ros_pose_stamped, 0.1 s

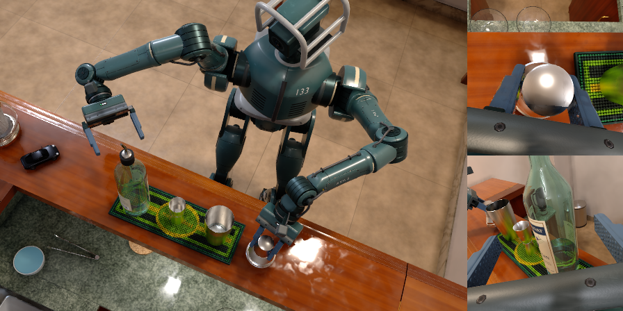R 480 -394 1263, 75 63 -17, 65 -76 1, 110. L 625 39 1134, 52 -24 -82, -41 -91 1, 47. Base. Camera 1052 -77 2335, -50 -1 -87, -21 97 11
right_pose: {position: {x: 0.4804, y: -0.3943, z: 1.2625}, orientation: {x: -0.718, y: -0.266, z: -0.605, w: 0.218}}
right_gripper: {position: 0.1095}
left_pose: {position: {x: 0.6247, y: 0.0394, z: 1.1344}, orientation: {x: 0.932, y: -0.200, z: 0.295, w: 0.066}}
left_gripper: {position: 0.0471}
base: {forward: 0.0000, left: 0.0000, turn_left: 0.000}

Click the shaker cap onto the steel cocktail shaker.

right_pose: {position: {x: 0.4800, y: -0.3944, z: 1.2624}, orientation: {x: -0.718, y: -0.266, z: -0.605, w: 0.218}}
left_pose: {position: {x: 0.6240, y: 0.0395, z: 1.1877}, orientation: {x: 0.932, y: -0.200, z: 0.296, w: 0.066}}
left_gripper: {position: 0.0196}
base: {forward: -0.0001, left: 0.0000, turn_left: 0.000}
